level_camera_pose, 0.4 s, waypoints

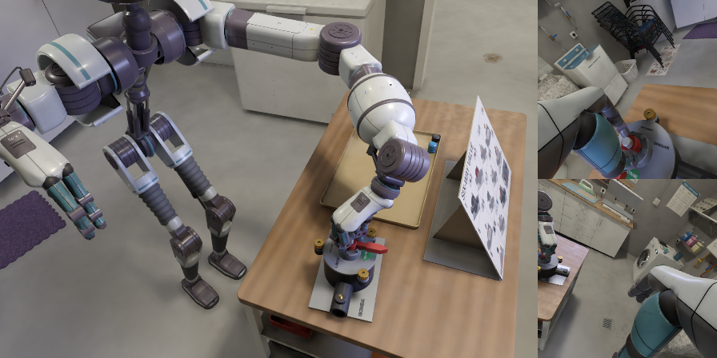R -409 501 491, 0 100 0, 77 0 -64, 119, tips 21 -14 152, 30 130 154, 6 130 155. L 103 847 630, 0 100 1, 88 0 48, 12, tips 22 -36 153, 23 -81 155, 8 -55 79. Base. Camera 1795, -8 69 72, 99 12 0
R398625373500600500577500436119t500500500i500500500m500500500 L526712407500600501588500548012t500500500i500500500m500500500 B500500500

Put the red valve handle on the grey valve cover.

L526712407500600501588500548013t500501500i500499501
